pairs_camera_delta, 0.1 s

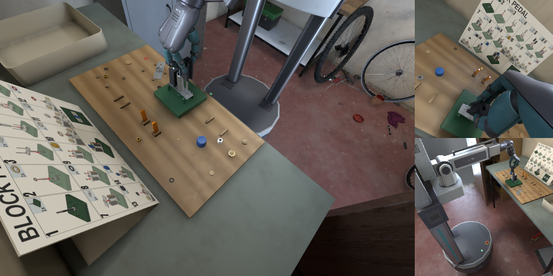R -56 -200 503, 11 36 93, -75 64 -16, 20, tips 14 28 121, 24 62 123, 6 64 123, -8 29 64, -17 31 56. Base. Camera 1325, 11 -49 -86

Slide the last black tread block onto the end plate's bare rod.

position x=-2 y=+9 z=+16 grip=-15 thumb thumb_x=+1 thumb_y=+9 thumb_z=-3 index index_x=-1 index_y=-4 index_z=-1 middle middle_x=+0 middle_y=-5 middle_z=-2 ring ring_x=+0 ring_y=+0 ring_z=-1 little little_x=+1 little_y=+0 little_z=+1 | base forward=+0 left=+0 turn_left=+0.0
